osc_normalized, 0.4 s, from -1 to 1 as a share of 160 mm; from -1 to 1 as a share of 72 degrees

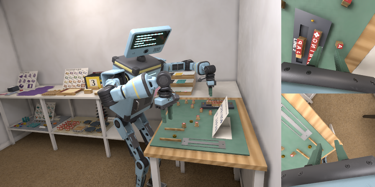R 540 -373 215, 0 1 -100, -14 -99 -1, 36. L 456 406 95, 2 -1 -100, -48 88 -1, 36. Base. Camera 1053 -1119 633, -64 71 -29, 76 64 -11

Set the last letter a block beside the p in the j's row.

[0.000, 0.000, 0.000, 0.000, 0.000, 0.000, 0.35, -0.099, 0.167, -0.052, -0.002, 0.003, 0.023, 0.35, 0.000, 0.000, 0.000]
